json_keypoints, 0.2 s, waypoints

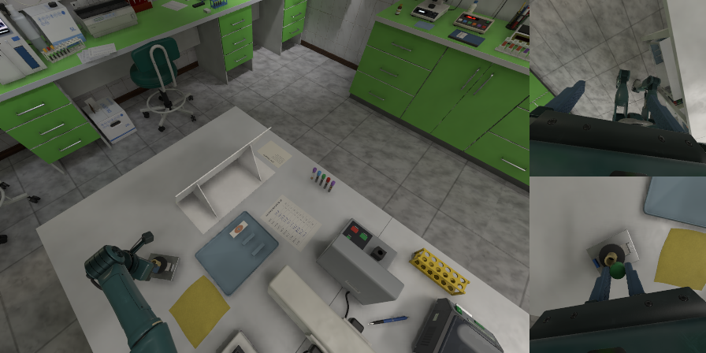R 439 -350 104, 13 -7 -99, -44 -90 1, 26. L 326 243 313, 0 0 -100, 0 -100 0, 110. Base. Camera 257 -692 860, 55 -7 -84, -10 -99 1
{"right": {"points": [423.6, -341.4, 223.2, 449.2, -329.1, 104.3, 429.1, -370.3, 104.6]}, "left": {"points": [326.3, 243.0, 433.3, 326.2, 178.0, 313.3, 326.2, 308.0, 313.3]}, "base": [0.0, 0.0, 0.000]}

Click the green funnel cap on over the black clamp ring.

{"right": {"points": [420.7, -330.4, 223.0, 445.1, -322.6, 104.3, 429.3, -355.8, 104.6]}, "left": {"points": [326.1, 242.9, 433.3, 326.1, 177.9, 313.3, 326.1, 307.9, 313.3]}, "base": [0.0, 0.2, 0.000]}
